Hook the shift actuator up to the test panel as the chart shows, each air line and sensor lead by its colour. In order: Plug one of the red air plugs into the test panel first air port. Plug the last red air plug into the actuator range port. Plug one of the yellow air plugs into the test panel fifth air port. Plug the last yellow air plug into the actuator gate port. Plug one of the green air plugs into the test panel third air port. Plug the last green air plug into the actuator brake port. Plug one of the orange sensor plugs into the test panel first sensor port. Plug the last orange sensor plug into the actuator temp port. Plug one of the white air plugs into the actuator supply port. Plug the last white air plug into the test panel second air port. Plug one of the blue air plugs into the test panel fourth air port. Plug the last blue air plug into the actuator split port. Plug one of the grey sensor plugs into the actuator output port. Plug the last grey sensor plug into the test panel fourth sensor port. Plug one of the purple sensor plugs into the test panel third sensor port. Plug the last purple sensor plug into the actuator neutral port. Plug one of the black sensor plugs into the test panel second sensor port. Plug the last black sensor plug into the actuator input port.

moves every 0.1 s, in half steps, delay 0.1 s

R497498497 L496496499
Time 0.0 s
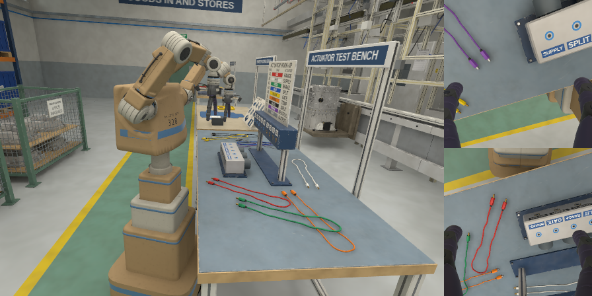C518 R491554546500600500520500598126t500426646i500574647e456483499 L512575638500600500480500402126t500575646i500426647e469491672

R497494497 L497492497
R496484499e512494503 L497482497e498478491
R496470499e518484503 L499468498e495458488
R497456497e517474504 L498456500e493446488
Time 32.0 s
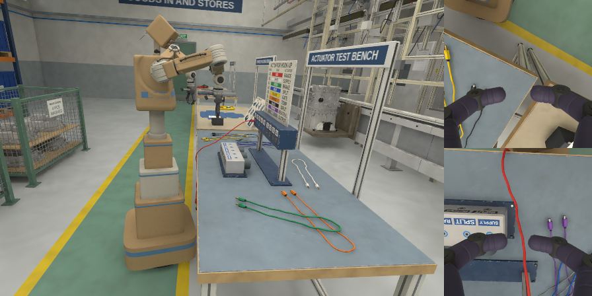C518 R496575634499600500489500599022t500481630i500518630e492485584 L438575753500600500442500581025t500521630i500479630e398475775

hold
hold
hold
hold
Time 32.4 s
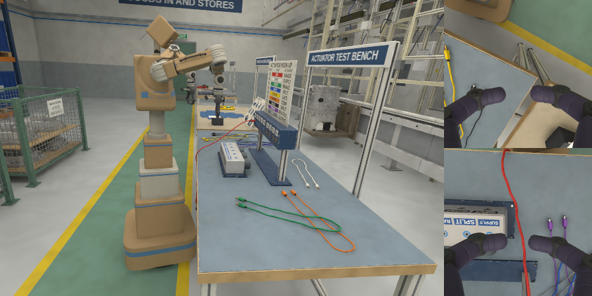C518 R496575634499600500489500599022t500481630i500518630e492485584 L438575753500600500442500581025t500521630i500479630e398475775

hold
hold
hold
hold
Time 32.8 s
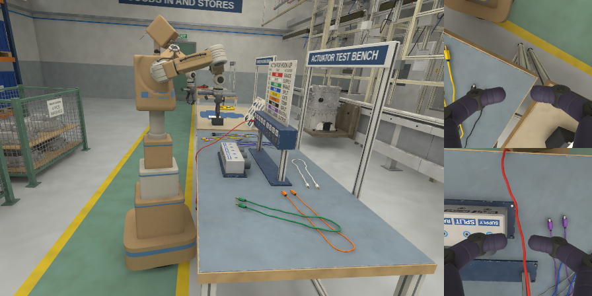C518 R496575634499600500489500599022t500481630i500518630e492485584 L438575753500600500442500581025t500521630i500479630e398475775

hold
R481528485t500498500i500502501
R461562474
R448584465i500502500
R440596461i500501500
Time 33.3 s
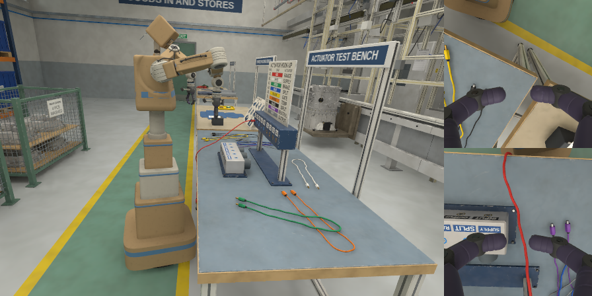C518 R492582631499600500489500599024t500479630i500520631e493489582 L438575753500600500442500581025t500521630i500479630e398475775

R438598461
R438598461e508572498
R444596463500502498500e502574506
R454596470e500576504
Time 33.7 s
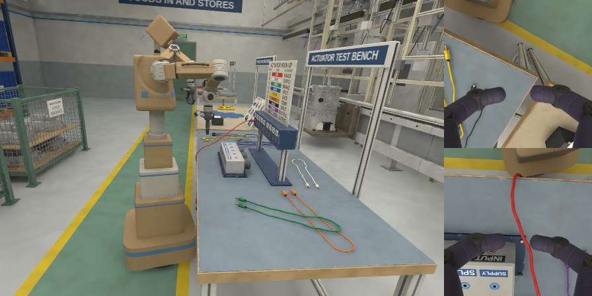C518 R478605623499600500489500599025t500479630i500520631e496508582 L438575753500600500442500581025t500521630i500479630e398474775

R471586480
R489570489
R494540496
R496512498
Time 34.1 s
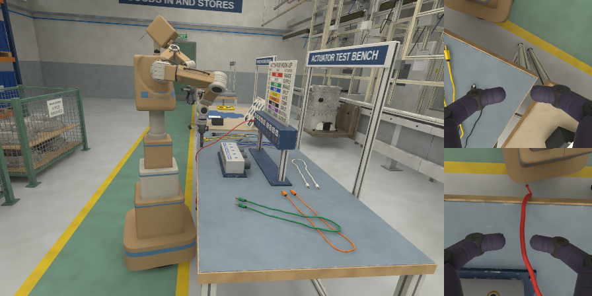C518 R473622619500600499490501600025t500479630i500520631e495519583 L438575753500600500442500581025t500521630i500479630e398475775

hold
hold
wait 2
R500496498
R500496500
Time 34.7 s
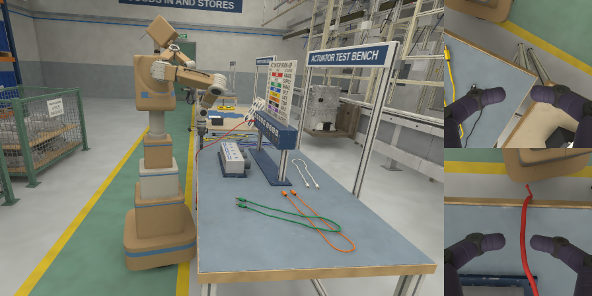C518 R473623619500600500490500600025t500479630i500520631e494521582 L438575753500600500442500581025t500521630i500479630e398475775

hold
R500498498
hold
hold
R498518504
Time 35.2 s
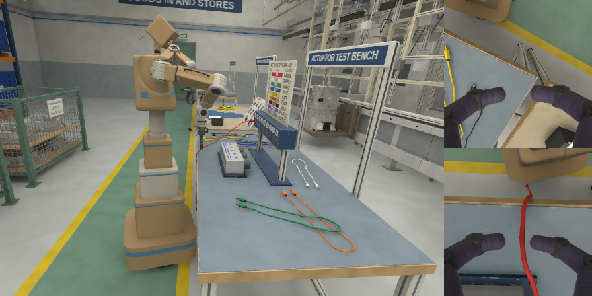C518 R473623620500600500490500600025t500479630i500520631e495521582 L438575753500600500442500581025t500521630i500479630e398475775

R495538510
R495544510
R498540504502502500500
R498534500
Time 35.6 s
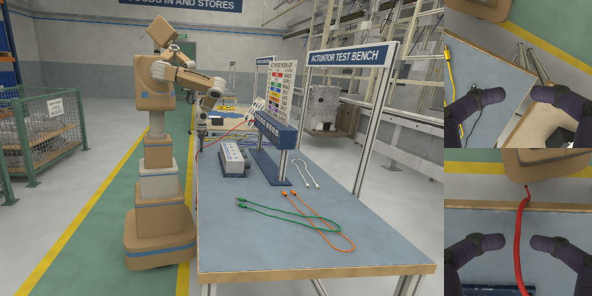C518 R473631621500600500490500600025t500479630i500520631e493527585 L438575753500600500442500581025t500521630i500479630e398475775

R498526498
R498512498
hold
hold
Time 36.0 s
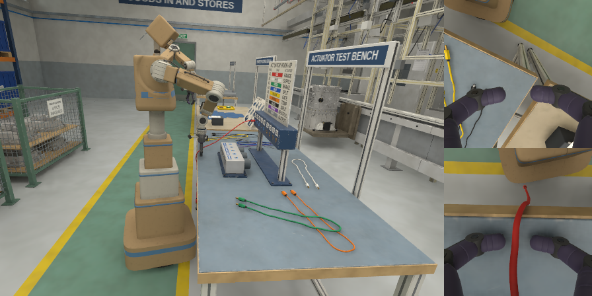C518 R473636622500600500491500600025t500479630i500520630e492530584 L438575753500600500442500581025t500521630i500479630e398475775

Rt500505500i500495500
hold
R498500498
Rt500503500i500495500
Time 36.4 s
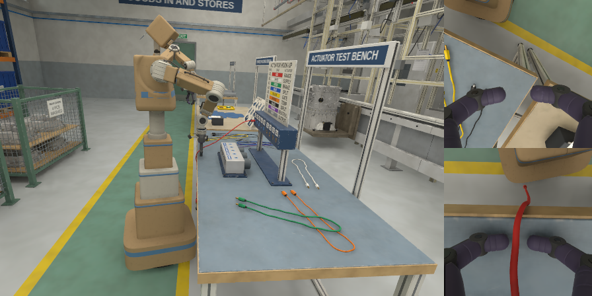C518 R473636622500600500491500600016t500483629i500516630e492530584 L438575753500600500442500581025t500521630i500479630e398475775

hold
Rt500502501i500496501
Rt500503501i500496501
Ri500496501
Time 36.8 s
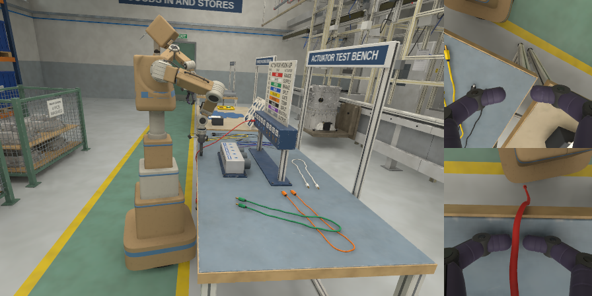C518 R473636622500600500491500600010t500486630i500512630e492530584 L438575753500600500442500581025t500521630i500479630e398475775

Rt500503500i500495500
Rt500504500i500495500
Ri500495500
Rt500504500
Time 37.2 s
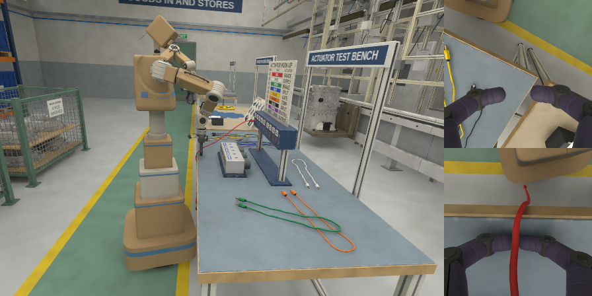C518 R473636622500600500491500600000t500490630i500506630e492530584 L438575753500600500442500581025t500521630i500479630e398475775

Rt500503501
Rt500504500
Rt500499500
Rt500502499i500495498
Rt500503498i500492496
Rt500505497i500491495
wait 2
R494482498
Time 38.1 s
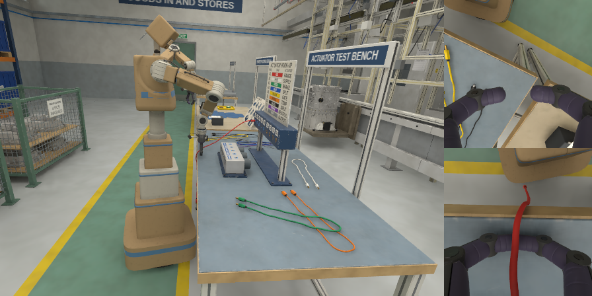C518 R473636622500600500491500600000t500492629i500504630e492530584 L438575753500600500442500581025t500521630i500479630e398475775

R488462495
R486442495
R484426497498500500500
R482414499
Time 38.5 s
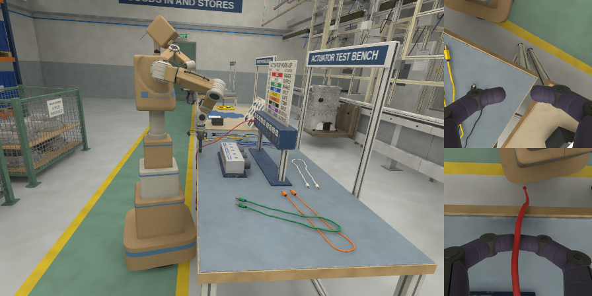C518 R471627621500600501491499600000t500492629i500504630e494524584 L438575753500600500442500581025t500521630i500479630e398475775

R482404499
R486400499
R488398499
R490396499e500414502
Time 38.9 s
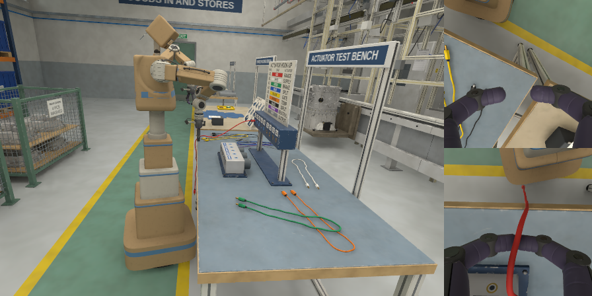C518 R467607622500600500491500600000t500492629i500504630e495509585 L438575753500600500442500581025t500521630i500479630e398475775

R494398500e494408498
R496398502e488406491
R496396502e479394487
R498398504e471394482
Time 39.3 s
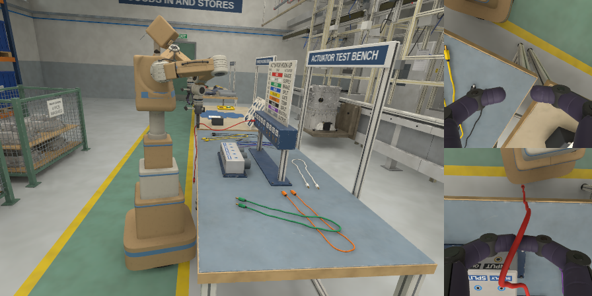C518 R467586622501600500491500600000t500492629i500504630e493489584 L438575753500600500442500581025t500521630i500479630e398475775

R500398508
R503398512
R507398514
R511400521
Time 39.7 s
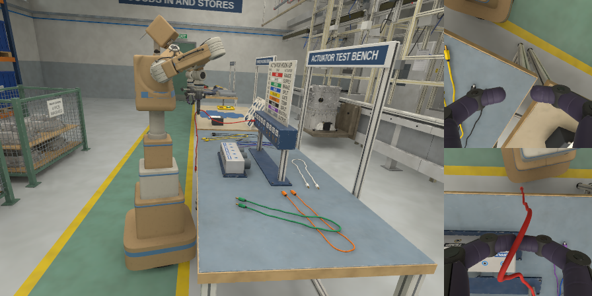C518 R467567624501600500491500600000t500492629i500504630e488475580 L438575753500600500442500581025t500521630i500479630e398475775

R515404527
R522414539e465452510
R527424553e458448530
R537442566e465458552
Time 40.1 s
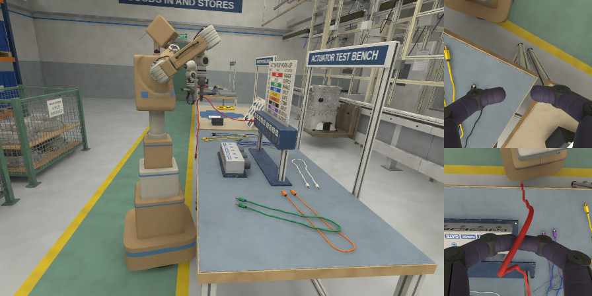C518 R472546631500600500491500600000t500492630i500504630e478460580 L438575753500600500442500581025t500521630i500479630e398475775

R542462572e477480565
R542476570e485494567
R535486560
R528492545502500498500
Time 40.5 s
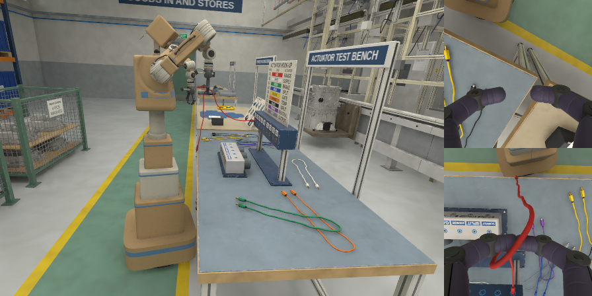C518 R480539645499600499491501600000t500492629i500503630e474458590 L438575754500600500442500581025t500521630i500479630e398475775

R522496535
R511496519
hold
hold
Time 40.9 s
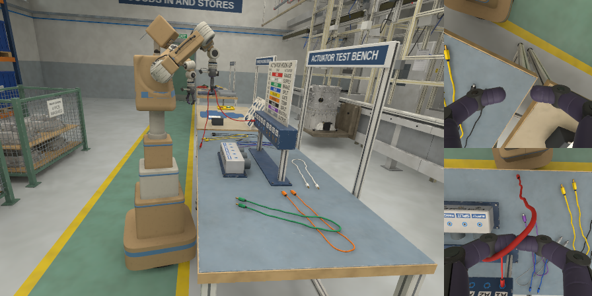C518 R484538653499600499491500600000t500492629i500503630e473458599 L438575753500600500442500581025t500521630i500479630e398474775

R498498496
hold
hold
hold
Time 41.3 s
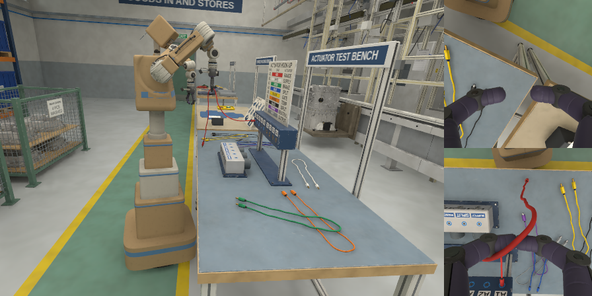C518 R485538653500600500491500600000t500492630i500504630e473458598 L438575753500600500442500581025t500521630i500479630e398474775

R498500496
hold
hold
hold
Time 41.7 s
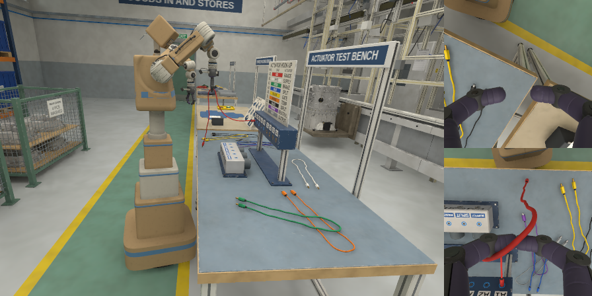C518 R485538653500600500491500600000t500492630i500503630e473458598 L438575753500600500442500581025t500521630i500479630e398474775

R512492509
R529488524
R544486538
R554492545
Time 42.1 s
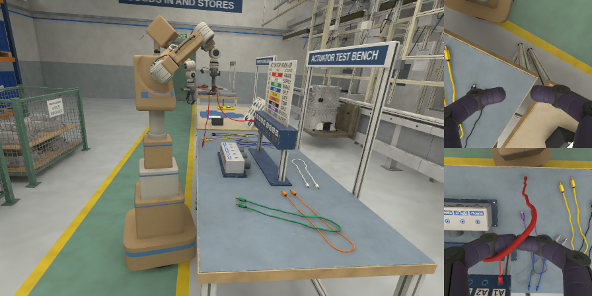C518 R489537656500600500491500600000t500492630i500504630e471459605 L438575753500600500442500581025t500521630i500479630e398475775

R554516537
R547544520
R529568485
R508578454
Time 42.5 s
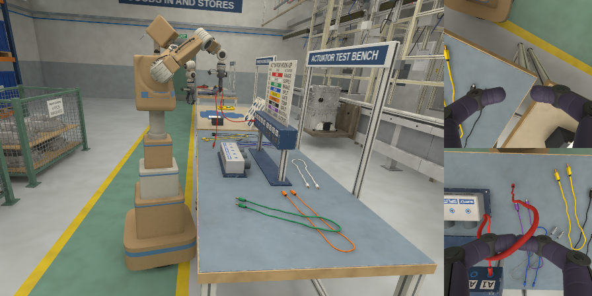C518 R500542663499600499491501600000t500492630i500504630e473466613 L438575754500600500442500581025t500521630i500479630e398474775

R499580434e553524437
R496576430
R494574430
R496572430
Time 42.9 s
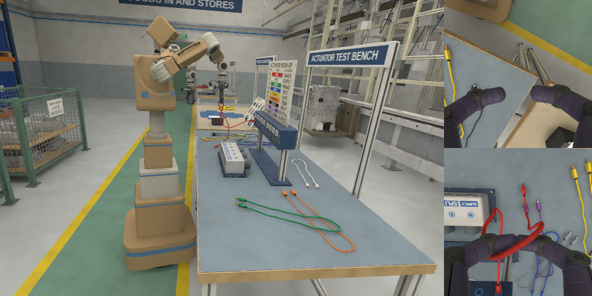C518 R500558652500600500491500600000t500492630i500504630e481470602 L438575753500600500442500581025t500521630i500479630e398474775

R498572428
R496572426
R496572428
R494574428e520540455
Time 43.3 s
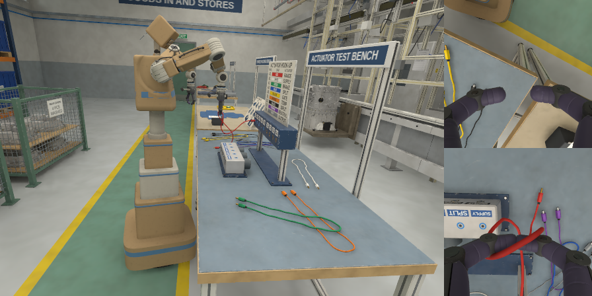C518 R500576636500600500491500600000t500492630i500504630e490481586 L438575753500600500442500581025t500521630i500479630e398475775

R496570430e516538457
R494572428e519554447
R494572430e517564443
R494574428e513578437
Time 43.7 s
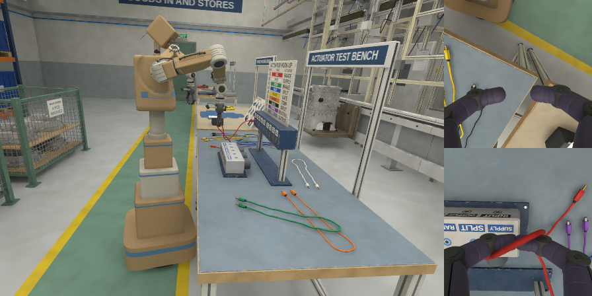C518 R499592621500600500491500600000t500492630i500504630e494491575 L438575753500600500442500581025t500521630i500479630e398475775

R494572430e505580436
R492574429e499570440
R492572431e491568443 Le506500498
R493570434e487562445
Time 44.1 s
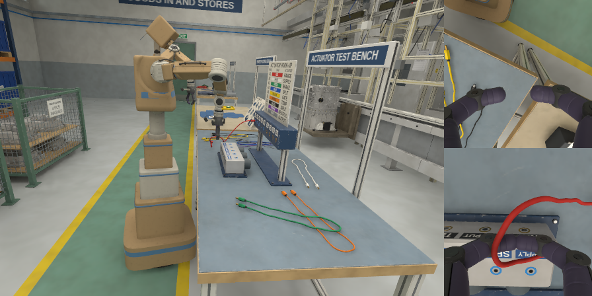C518 R497608606500600500491500600000t500492630i500504630e493507562 L438575753500600500442500581025t500521630i500479630e398475775

R493562440e484552453
R495552448
R494542458
R496534466e487530477
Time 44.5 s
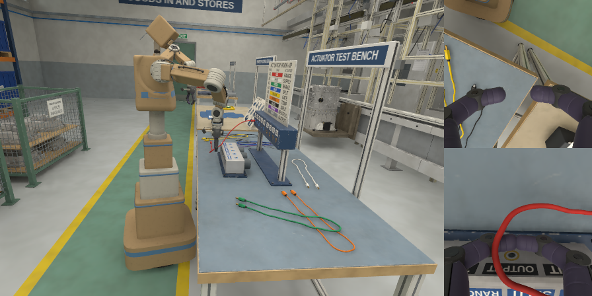C518 R496620595500600500491500600000t500492630i500504630e491515554 L438575753500600500442500581025t500521630i500479630e398475775

R495516482e489524481
Re496510496
R498498500
hold
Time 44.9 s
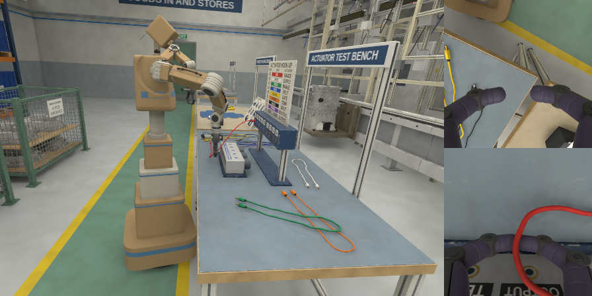C518 R496625591500600500491500600000t500492630i500504630e489519551 L438575753500600500442500581025t500521630i500479630e398475775

hold
Rt500504498i500493496
Rt500492509i500507509
Rt500464520i500540521
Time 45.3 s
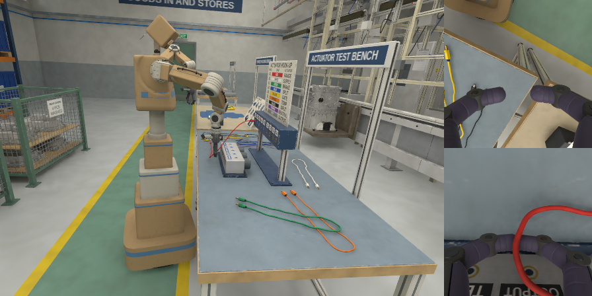C518 R496625591500600500491500600000t500491632i500504632e489519551 L438575753500600500442500581025t500521630i500479630e398475775

Rt500447518i500561517
Rt500445506i500557507
hold
Rt500484496i500518496
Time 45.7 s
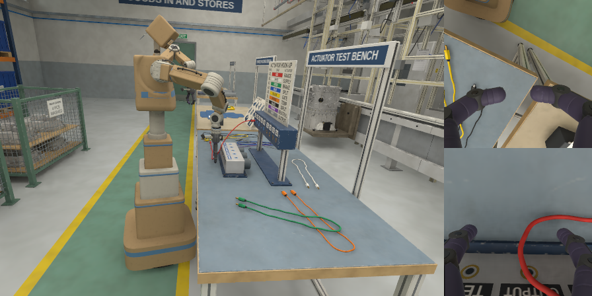C518 R496625591500600500491500600117t500431648i500565649e489519551 L438575753500600500442500581025t500521630i500479630e398475775

Ri500509498
Rt500498500
Rt500498500
hold
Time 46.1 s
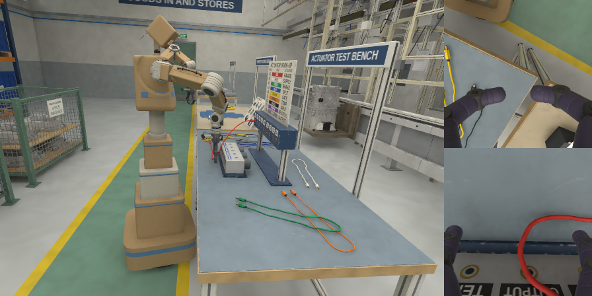C518 R496625591500600500491500600126t500426646i500574647e489519551 L438575753500600500442500581025t500521630i500479630e398475775

R498494500t500505500i500494500
R498474500t500513500i500488500
R498450500i500489500
R498438498t500510499i500490499
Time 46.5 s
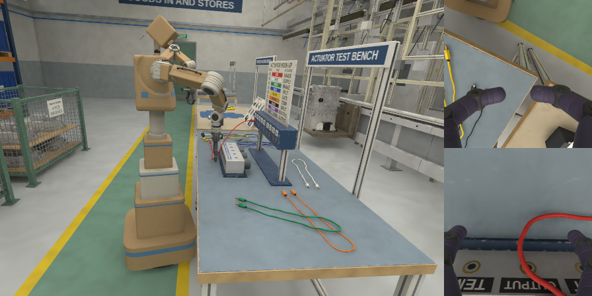C518 R496620591500600500491500600111t500436646i500563647e489516549 L438575753500600500442500581025t500521630i500479630e398475775

R498442498t500507500i500489500
R498464498t500506500i500489500
R498486500t500505500i500488500
Rt500506500i500489498
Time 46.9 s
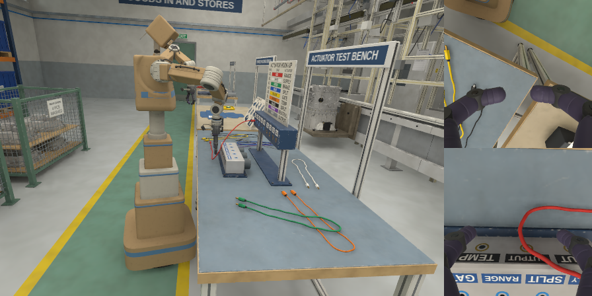C518 R496612591500600500491500600093t500443646i500553647e488512547 L438575753500600500442500581025t500521630i500479630e398475775

Rt500507500i500489494
Rt500508500i500488488
Rt500508499i500487486
R498498500t500508495i500489489
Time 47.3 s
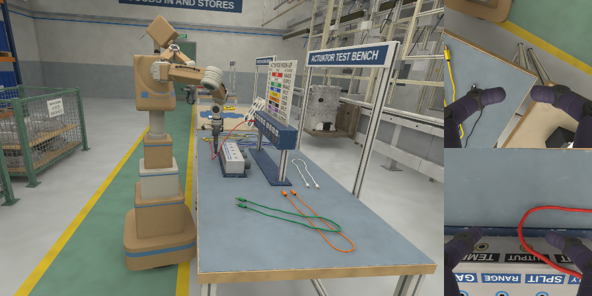C518 R496613591500600500491500600069t500452646i500537639e488512547 L438575753500600500442500581025t500521630i500479630e398475775

R498496502t500508492i500490494
Rt500509489i500490498
Rt500512488i500495500
Rt500510492i500495500
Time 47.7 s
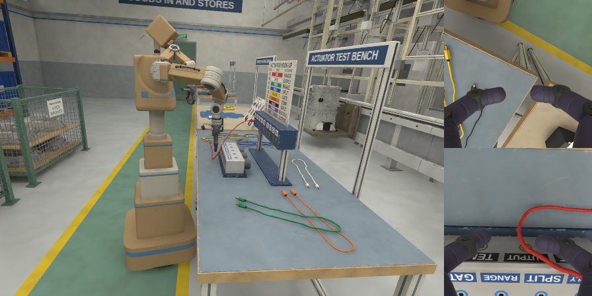C518 R496612591500600500491500600041t500466634i500523630e488511548 L438575753500600500442500581025t500521630i500479630e398475775

Rt500508495
Rt500505499
Rt500505500
Rt500506500
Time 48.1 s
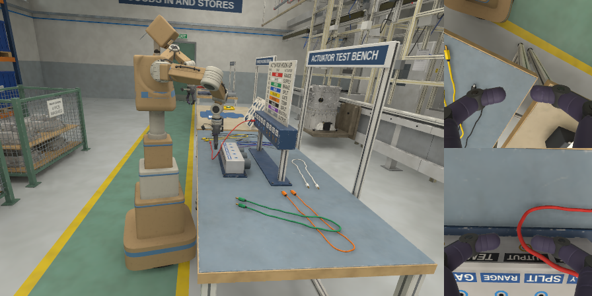C518 R496612591500600500491500600031t500474630i500521630e488511548 L438575753500600500442500581025t500521630i500479630e398475775

R485496511500494500500t500505499i500498499
R462494536502486500500t500503500i500499500
R443490561502474498500t500500499i500497499
R434484577504460498500t500498500i500500501e524500571
